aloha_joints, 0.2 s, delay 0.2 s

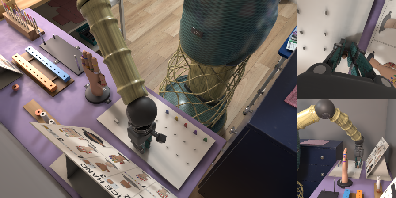R joints 117 6 54 94 -61 -59 -16, 706 143 852, 0 0 -100, 100 -5 0, 18. Torso joints 552. Camera 952 375 1628, -44 -37 -82, -67 74 2
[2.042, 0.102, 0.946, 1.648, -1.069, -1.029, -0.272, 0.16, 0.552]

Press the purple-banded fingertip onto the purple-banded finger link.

[2.069, 0.113, 0.960, 1.653, -1.046, -1.053, -0.267, 0.00, 0.552]
